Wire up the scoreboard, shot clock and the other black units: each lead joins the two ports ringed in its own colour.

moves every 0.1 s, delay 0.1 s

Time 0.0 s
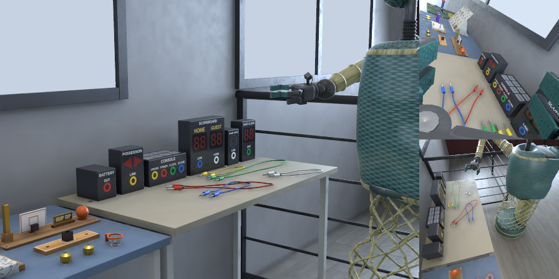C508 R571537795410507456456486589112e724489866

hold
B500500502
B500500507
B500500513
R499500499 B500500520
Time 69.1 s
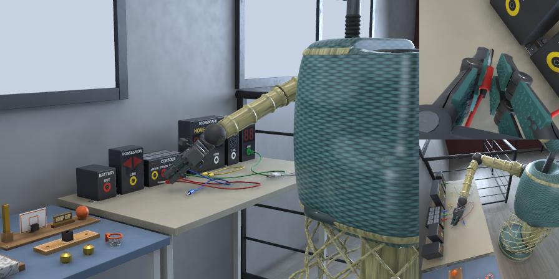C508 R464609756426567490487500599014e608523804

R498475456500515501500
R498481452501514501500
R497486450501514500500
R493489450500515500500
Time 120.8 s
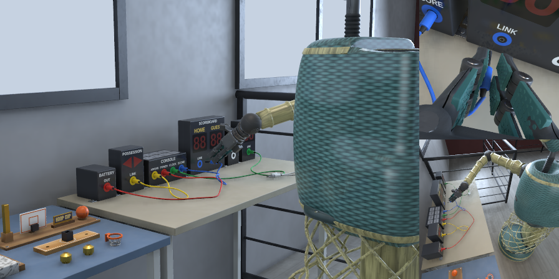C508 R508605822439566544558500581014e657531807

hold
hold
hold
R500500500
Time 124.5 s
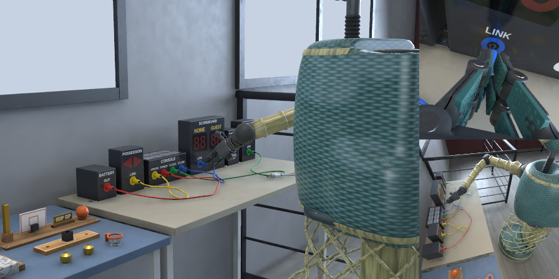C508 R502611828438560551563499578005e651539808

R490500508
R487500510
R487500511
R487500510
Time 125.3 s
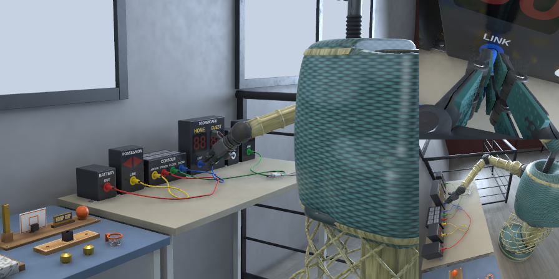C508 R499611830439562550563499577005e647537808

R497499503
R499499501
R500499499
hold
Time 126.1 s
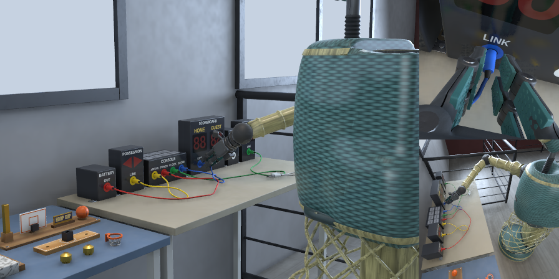C508 R499611830438560551563500577028e649538808

hold
hold
R499499499
hold
hold
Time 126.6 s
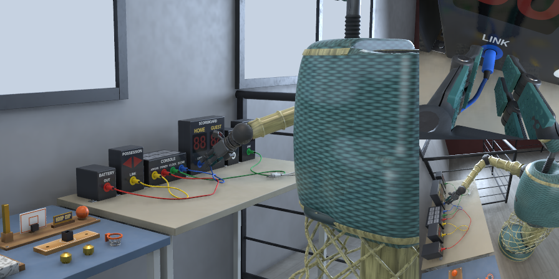C508 R499611830438560551563500578028e648539808

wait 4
R500499499
hold
hold
R508486494499499498504
R517473489498496497540
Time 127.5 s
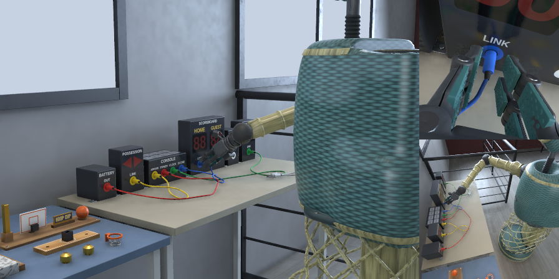C508 R499611830438560551563500578028e648538808

R526469490498490497538
R531475493497484497500
R536480498497481496500e545472491
R537483499498480496500e543473489
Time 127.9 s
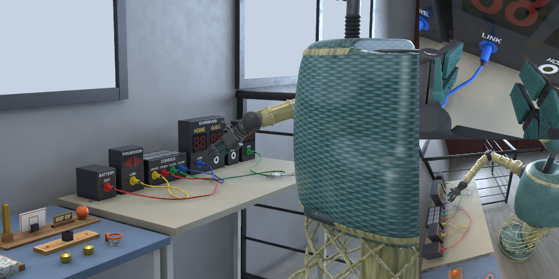C508 R509600826434564540552500585070e661528807

R536487499498481497500
R535491498498483497500
R532491499499484497500
R531494499499485498500e526485489
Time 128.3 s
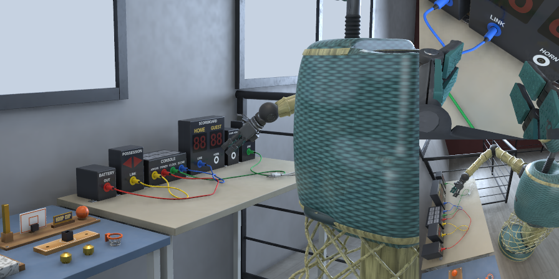C508 R525595826429568520527500596070e678517802

R530495500499486499500
R532497499500485500500e533516488
R534499498500483500500e535527487
R537501499499482500500e533524486
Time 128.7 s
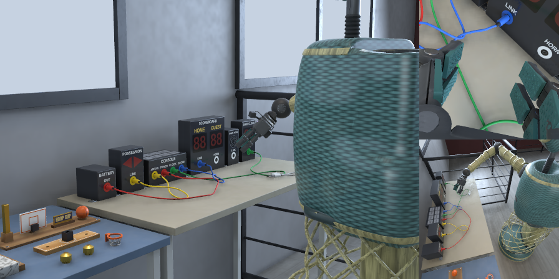C508 R538593826428569505506500600070e691517798

R540503499499481500500e530521486
R541506498500480500500
R542510498500480500500
R540513498500480500500
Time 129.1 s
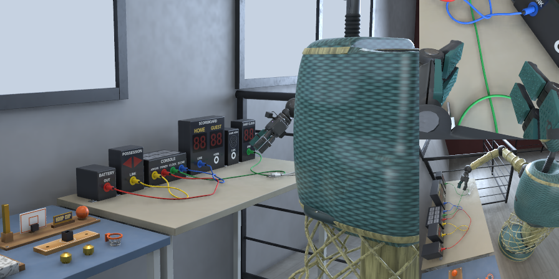C508 R555594826429569485479500598070e704526792

R539516499499480500500
R536518498499481500500
R532519498500484500500
R524515499500489499500
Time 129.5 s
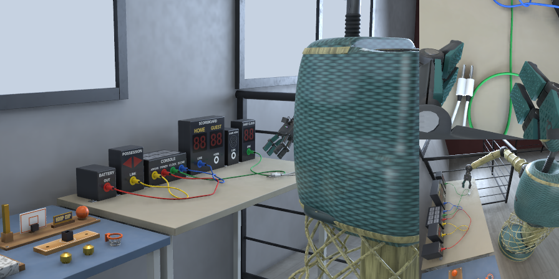C508 R572601826436569465452500588070e709529789

R512508499
R502502499500498499500
hold
R499499500500500500500
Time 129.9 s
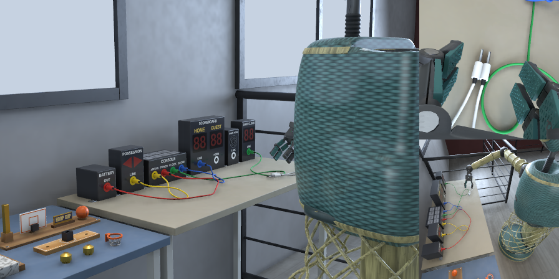C508 R578605826440569459443500582070e710530789

hold
hold
R508505497500500500460
R516511495
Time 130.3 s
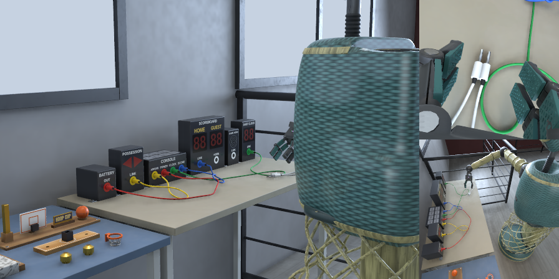C508 R578605826440569459443500582070e710530789

R521515495
R520516496
R514516496e508506494
R508515497e504506497
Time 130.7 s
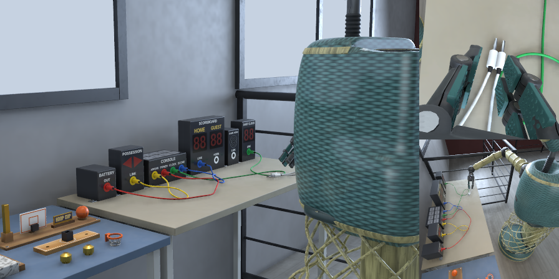C508 R586611824440569459443500582030e715531785

R504515498
R502514499
R499510499
R497504500
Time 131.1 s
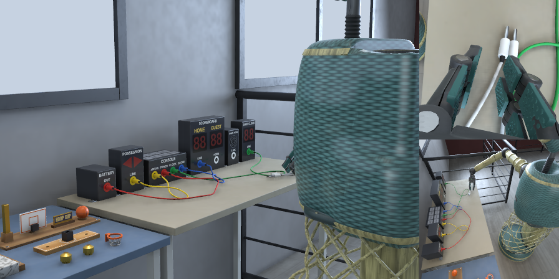C508 R588618823440569458443500582030e715534785

R490500502
R483500504
R480500504
R482500502
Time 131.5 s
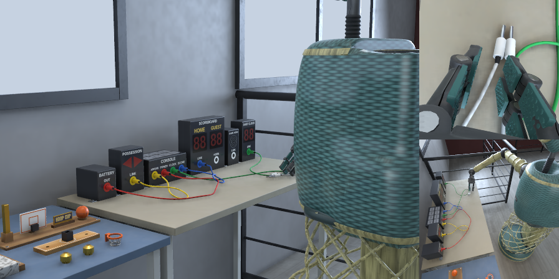C508 R585619824440569459443500582030e712534787

R487500499
R491500496500499500491
R492499491
R491499488
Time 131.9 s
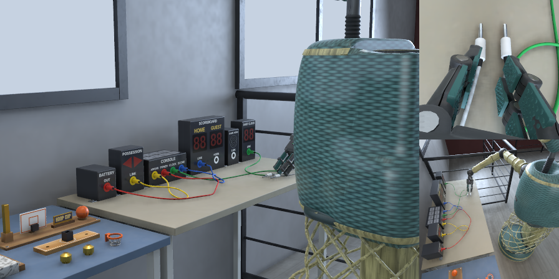C508 R579619824441569458443500582030e708534790

R490499488
R490500490
R493500493
R497500497
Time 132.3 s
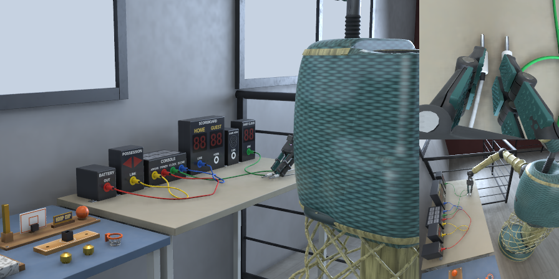C508 R574619819441569458442500582021e706534791

hold
R499500500500500500479
hold
hold
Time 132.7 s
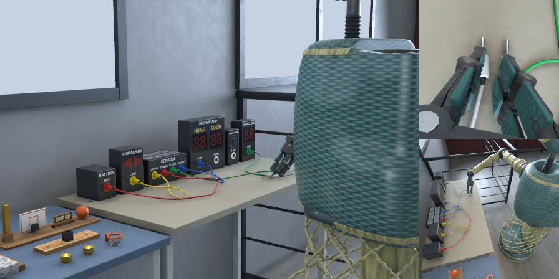C508 R574619819441569458443500582015e706534791

hold
hold
hold
R509496495
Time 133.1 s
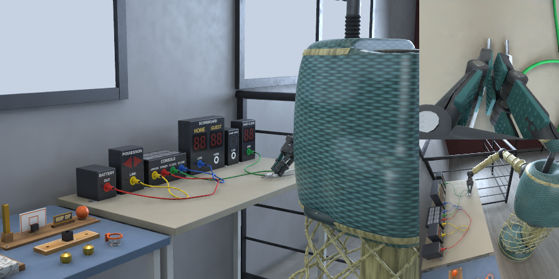C508 R574619819441569458442500582005e706534791

R518493491
R521496489
R518503490500500500516
R510505495
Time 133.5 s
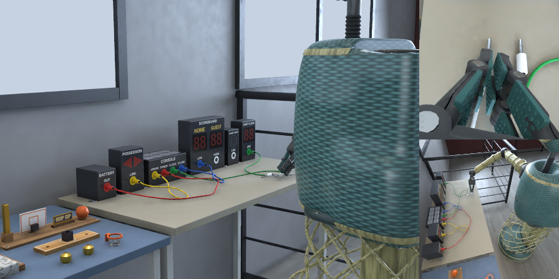C508 R581618816441569458443500582006e712533787

R503502498
hold
R501498500
R506491504
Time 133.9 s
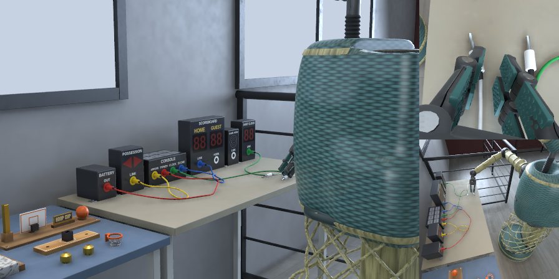C508 R583619815441569458443500582022e714533786

R511482507500500500540
R512474507500500500540
R507471505500500500540
R498477499500500500536
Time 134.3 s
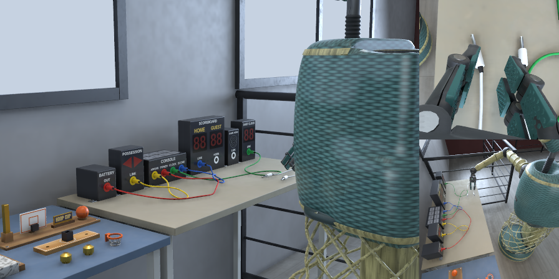C508 R587610818440569459443500582045e718532783

R491485494
R492493494
hold
hold
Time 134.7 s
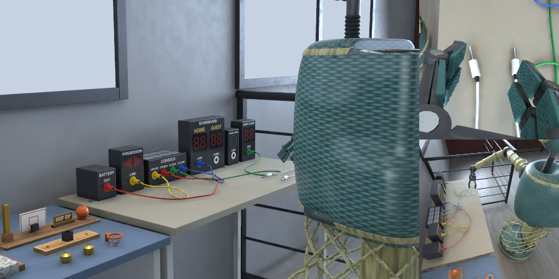C508 R585605817441569459443500582069e719531783

hold
hold
hold
R503503501500494500460
R506507503500487500500
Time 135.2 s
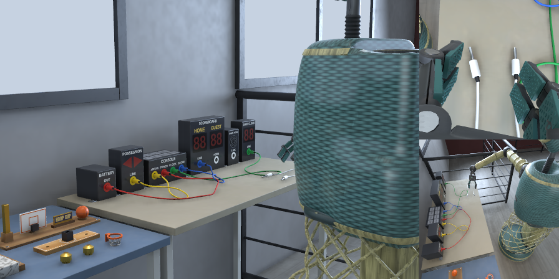C508 R585605817441569458442500581070e719531783

R508510504500484500500
R509510503500483500500
R509510503500483500500
R507510503500483500500
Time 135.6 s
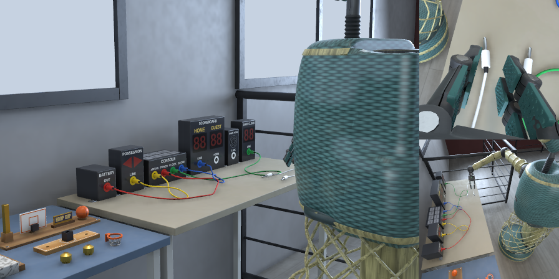C508 R589609818452568445424500565030e713531787

R506512502500485499500
R504513501500487499500e483506510
R503515501500492500500
R501516500
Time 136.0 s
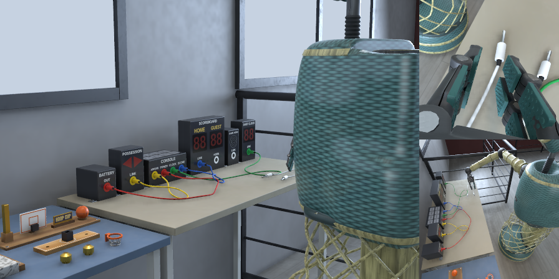C508 R592615819465568436412500548030e705533792

R500510499
R497504498501500499500
R489500497
R482499496
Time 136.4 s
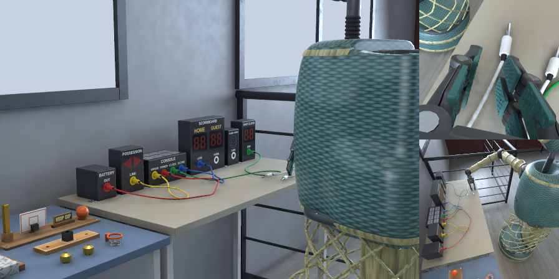C508 R591619819466569436412500547030e703534793

R481500495
R483500494
R488499493
R493499492500500500491
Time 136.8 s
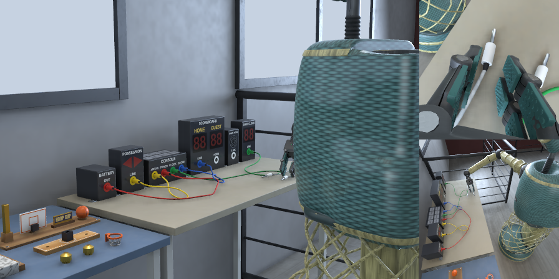C508 R584619817466569436412500547030e698534795

R498499490
R499499486
R497500485
R495500486
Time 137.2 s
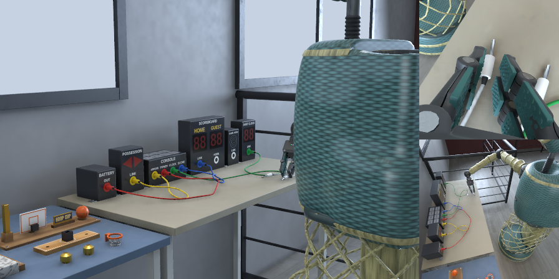C508 R582619812466569436412500547021e699534795

R495500491
R498500496
hold
R500500499500500500479
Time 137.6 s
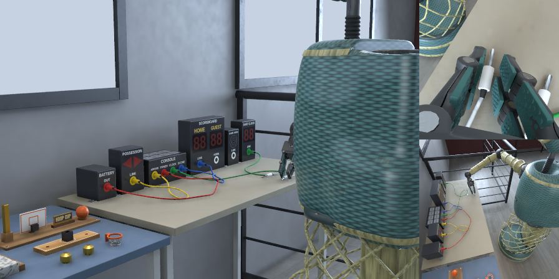C508 R581619809466569436412500547021e699534795

hold
R499499500
hold
hold
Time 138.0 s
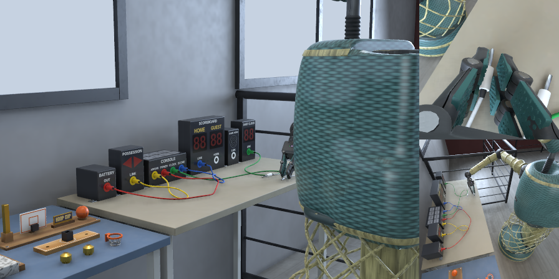C508 R581619809466569436412500547014e699534795

hold
R499485500500502500500
R499471501500504500500
R498466504500510500500
R496470508500516501500
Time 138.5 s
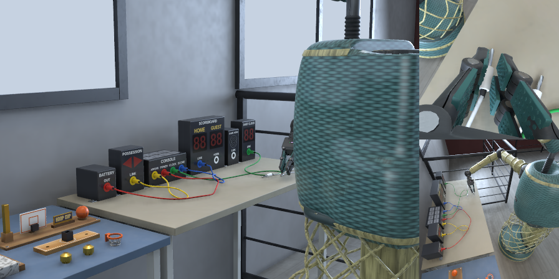C508 R581611810463569438414500551014e704531792

R493474512500518501500
R492476516500519500500
R490478519500519500500
R490481521500519501500
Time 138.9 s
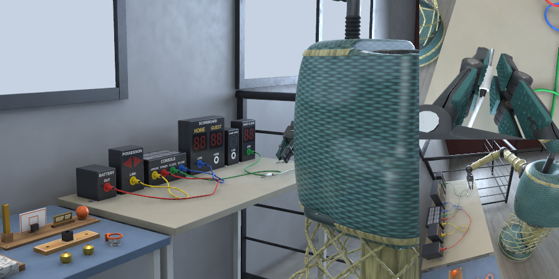C508 R578602815449569448429500570014e709530789

R489484522500519501500
R489487524500519500500
R488490525500519500500
R487492526500519500500
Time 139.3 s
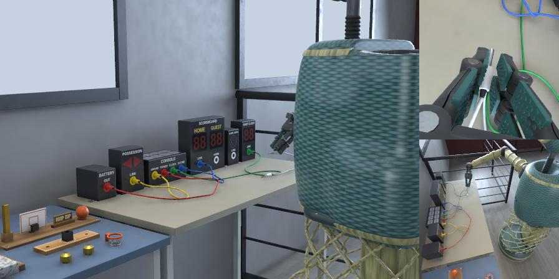C508 R574595824437568464451500587014e712529787

R487494527501519500500
R487497527501519500500
R488499527500520500500
R488500527500520500500
